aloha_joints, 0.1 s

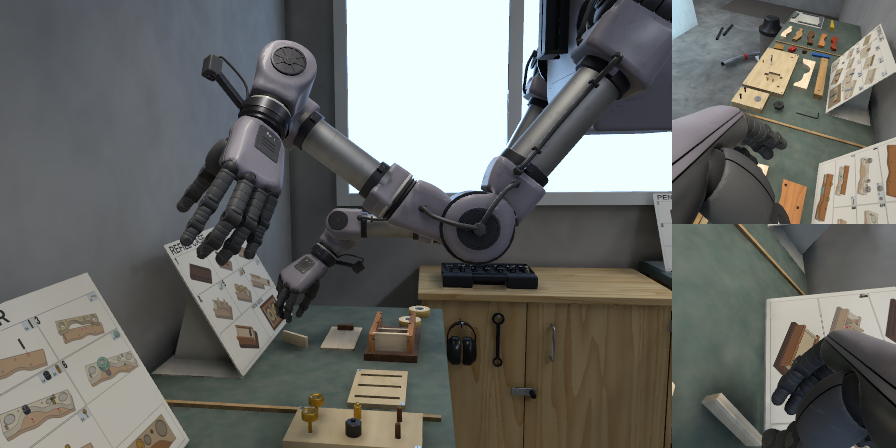R joints 21 -3 71 21 -55 -71, 613 -205 72, 33 -21 -92, 55 84 0, 22, tips 15 28 124, 22 65 125, 5 65 125, -11 40 66, -27 38 60. L joints 33 5 94 -35 -108 118, 572 420 366, 63 13 -77, 49 -84 25, 96, tips 15 12 123, 26 -105 124, 5 -106 125, -16 -106 122, -40 -102 103. Torso joints 668. Base. Camera 315 1000 439, 16 -98 -13, -99 -16 -2
[0.574, 0.079, 1.649, -0.613, -1.879, 2.067, 1.00, 0.015, 0.012, 0.123, 0.026, -0.105, 0.124, 0.005, -0.106, 0.125, -0.016, -0.106, 0.122, -0.040, -0.102, 0.103, 0.366, -0.046, 1.242, 0.365, -0.962, -1.239, 0.23, 0.015, 0.028, 0.124, 0.022, 0.065, 0.125, 0.005, 0.065, 0.125, -0.011, 0.040, 0.066, -0.027, 0.038, 0.060, 0.668, 0.000, 0.000, 0.000]

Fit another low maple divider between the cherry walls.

[0.574, 0.079, 1.649, -0.613, -1.879, 2.067, 1.00, 0.015, 0.012, 0.123, 0.026, -0.105, 0.124, 0.005, -0.106, 0.125, -0.016, -0.106, 0.122, -0.040, -0.102, 0.103, 0.366, -0.045, 1.230, 0.368, -0.950, -1.246, 0.23, 0.015, 0.028, 0.124, 0.022, 0.065, 0.125, 0.005, 0.065, 0.125, -0.011, 0.040, 0.066, -0.027, 0.038, 0.059, 0.668, 0.000, 0.000, 0.000]
